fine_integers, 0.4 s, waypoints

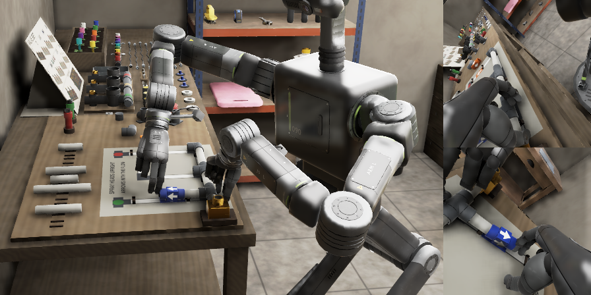R 446 -164 902, 16 -7 -98, 48 87 2, 42, tips 15 18 125, 23 74 126, 6 75 126, -10 40 66, -21 39 60. L 325 -34 895, 15 -9 -98, 47 88 -1, 51, tips 14 -14 124, 24 -80 126, 7 -81 125, -10 -40 66, -22 -39 59. Base. Camera 1094 1047 1571, -53 -76 -38, -82 57 2
44557,-16449,90231,7449,28745,-397,4182,1455,1758,12469,2293,7352,12558,620,7528,12552,-982,4021,6607,-2113,3879,5967,32488,-3408,89501,7247,28795,-808,5126,1411,-1431,12425,2373,-8036,12551,684,-8078,12506,-966,-3999,6614,-2172,-3900,5942,0,0,0

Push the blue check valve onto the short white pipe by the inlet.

43671,-16326,89231,6621,29144,-393,4073,1467,1708,12471,3244,7278,12507,619,7482,12544,-985,4028,6608,-2087,3871,5969,33044,-3305,89301,6464,28622,-655,5377,1305,-1143,12392,2370,-8052,12552,-195,-8117,12630,-973,-4164,6463,-2157,-3896,5939,-41,-75,4
